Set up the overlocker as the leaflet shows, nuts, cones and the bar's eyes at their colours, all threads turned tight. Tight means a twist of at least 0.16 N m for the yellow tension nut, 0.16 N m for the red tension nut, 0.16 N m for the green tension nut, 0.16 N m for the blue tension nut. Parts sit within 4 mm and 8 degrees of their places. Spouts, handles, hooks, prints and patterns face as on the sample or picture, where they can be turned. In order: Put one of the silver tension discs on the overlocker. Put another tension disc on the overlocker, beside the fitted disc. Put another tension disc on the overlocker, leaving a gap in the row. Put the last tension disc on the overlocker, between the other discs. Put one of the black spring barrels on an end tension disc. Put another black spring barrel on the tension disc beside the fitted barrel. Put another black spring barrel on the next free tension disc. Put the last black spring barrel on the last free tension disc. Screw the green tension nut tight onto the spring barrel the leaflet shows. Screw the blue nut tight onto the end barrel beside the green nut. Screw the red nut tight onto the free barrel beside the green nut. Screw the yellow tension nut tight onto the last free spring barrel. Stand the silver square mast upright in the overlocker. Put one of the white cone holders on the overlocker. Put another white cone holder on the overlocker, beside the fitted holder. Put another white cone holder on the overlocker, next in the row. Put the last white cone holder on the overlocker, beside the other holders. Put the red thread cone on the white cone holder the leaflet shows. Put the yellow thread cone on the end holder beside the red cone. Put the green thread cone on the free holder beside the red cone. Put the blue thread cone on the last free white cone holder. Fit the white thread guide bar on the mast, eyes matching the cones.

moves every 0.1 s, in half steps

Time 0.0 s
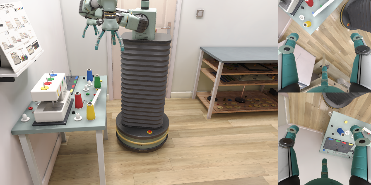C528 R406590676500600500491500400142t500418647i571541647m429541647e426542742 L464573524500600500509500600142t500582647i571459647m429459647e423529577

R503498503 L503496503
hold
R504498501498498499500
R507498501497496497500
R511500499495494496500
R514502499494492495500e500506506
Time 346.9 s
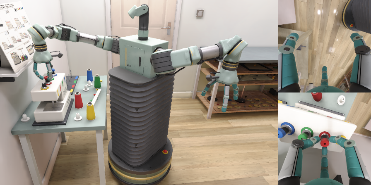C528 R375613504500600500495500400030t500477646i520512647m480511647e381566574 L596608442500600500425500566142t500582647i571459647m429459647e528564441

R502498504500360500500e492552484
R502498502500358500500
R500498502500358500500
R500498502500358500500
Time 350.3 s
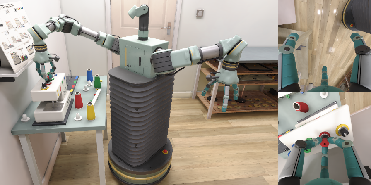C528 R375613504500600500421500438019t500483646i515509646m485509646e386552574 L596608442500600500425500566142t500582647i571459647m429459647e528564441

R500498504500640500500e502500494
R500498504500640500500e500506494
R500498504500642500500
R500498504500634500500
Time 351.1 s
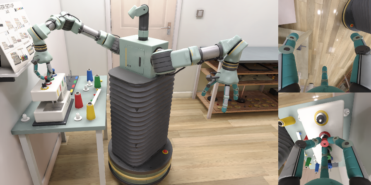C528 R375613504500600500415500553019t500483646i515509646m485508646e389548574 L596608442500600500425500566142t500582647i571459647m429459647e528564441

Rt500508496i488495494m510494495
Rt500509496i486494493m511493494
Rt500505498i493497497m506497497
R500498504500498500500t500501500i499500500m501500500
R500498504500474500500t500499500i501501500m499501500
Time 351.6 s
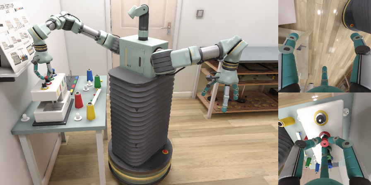C528 R375613504500600500415500553021t500481647i516509647m484509646e389548573 L596608442500600500425500566142t500582647i571459647m429459647e528564441

R500498504500432500500t500497500i502501500m498501500
R500498504500392498500t500496500i503502500m497502500
R500498502500368498500
R500498502500360498500
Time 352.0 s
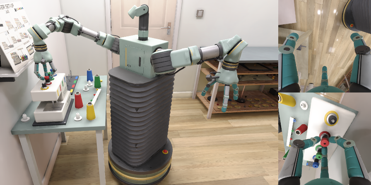C528 R375613504500600500400500498028t500477647i519511647m481511647e386552574 L596608442500600500425500566142t500582647i571459647m429459647e528564441

R502498502500358500500
R502498504500358500500i501500500
R502498502498360500500
R500498502500360500500
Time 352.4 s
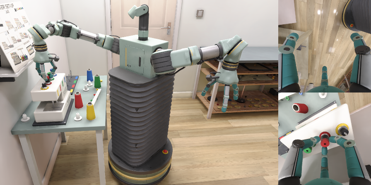C528 R375613504500600500432500427029t500477647i520511647m481511647e383559574 L596608442500600500425500566142t500582647i571459647m429459647e528564441

R500498502500360500500
R500498504500358500500m499501500
R500498504500358500500
R500498504500358500500e490552486
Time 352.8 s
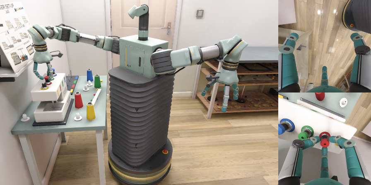C528 R375613504500600500505500400030t500477647i520511647m480512647e381566574 L596608442500600500425500566142t500582647i571459647m429459647e528564441

R500498502500358500500
R500498502500358500500
R500498502500358500500
R502498502500360500500
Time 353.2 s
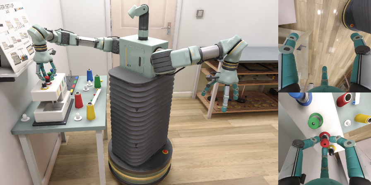C528 R375613504500600500576500435030t500477647i520511647m480512647e379574572 L596608442500600500425500566142t500582647i571459647m429459647e528564441

R502498502500360500500e500522490
R502498502500360500500e502508492
R500498502500358500500e502502498
R500496504500382500500
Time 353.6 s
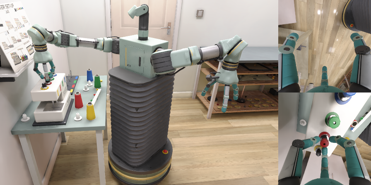C528 R375613504500600500600500508030t500477647i520511647m480512647e379576571 L596608442500600500425500566142t500582647i571459647m429459647e528564441

R500496502500424500500
hold
hold
hold
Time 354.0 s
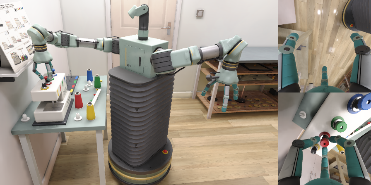C528 R375613504500600500595500531030t500477647i520511647m480512647e379577571 L596608442500600500425500566142t500582647i571459647m429459647e528564441

R502498504
hold
hold
Rt500505500i496498500m504498500
R500498502498502500500t500506500i495497500
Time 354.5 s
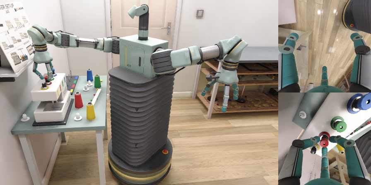C528 R375613504500600500595500531029t500478647i519511647m480512647e379577571 L596608442500600500425500566142t500582647i571459647m429459647e528564441

R500498502498504500500m505497500
R500498502500512500500t500501500i495497500m505497500
R502498504500548500500t500502499i498499499m501499499
R500498502500588500500t500507497i492496496m507496496
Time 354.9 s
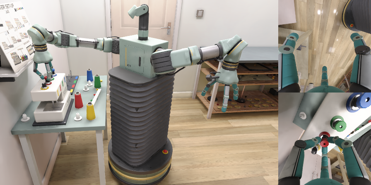C528 R375613504500600500597500524022t500481647i516509648m483510647e379576571 L596608442500600500425500566142t500582647i571459647m429459647e528564441

R500498504500622500500t500513494i487493492m512492492
R500498502500636500500t500516493i483491491m516490491
R500496504500640500500t500514493
R500496502500640500500i484490491
